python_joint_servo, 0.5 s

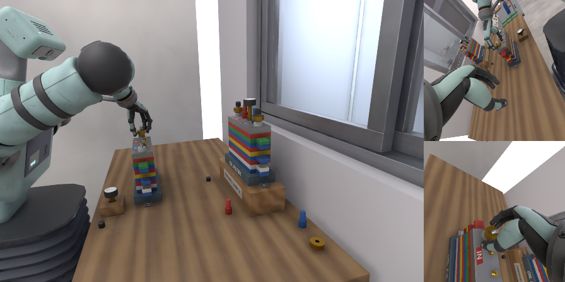R joints 126 46 -79 120 -119 73 -138, 418 69 980, 0 -1 -100, 66 75 0, 38, tips 13 14 105, 20 65 105, 5 64 106. L joints 99 127 -64 122 -62 84 117, 371 339 1042, 0 0 -100, -50 87 0, 34, tips 13 -16 104, 20 -62 105, 5 -63 105. Torso joints 135. Base. Camera 450 -800 1180, 23 93 -28, 97 -25 -5
right.servo_j([2.191, 0.803, -1.370, 2.098, -2.080, 1.266, -2.417])
right.gripper.move(0.038)
right.move_thumb(0.013, 0.014, 0.105)
right.move_index(0.020, 0.065, 0.105)
right.move_middle(0.005, 0.064, 0.106)
left.servo_j([1.733, 2.221, -1.115, 2.129, -1.090, 1.463, 2.034])
left.gripper.move(0.034)
left.move_thumb(0.013, -0.016, 0.104)
left.move_index(0.020, -0.062, 0.105)
left.move_middle(0.005, -0.063, 0.105)
torso.move(0.135)
base.move(0.000, 0.000, 0.000)

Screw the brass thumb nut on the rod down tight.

right.servo_j([2.106, 0.836, -1.320, 2.047, -1.895, 1.128, -2.793])
right.gripper.move(0.010)
right.move_thumb(0.012, 0.023, 0.105)
right.move_index(0.020, 0.055, 0.105)
right.move_middle(0.005, 0.053, 0.105)
left.move_index(0.020, -0.063, 0.105)
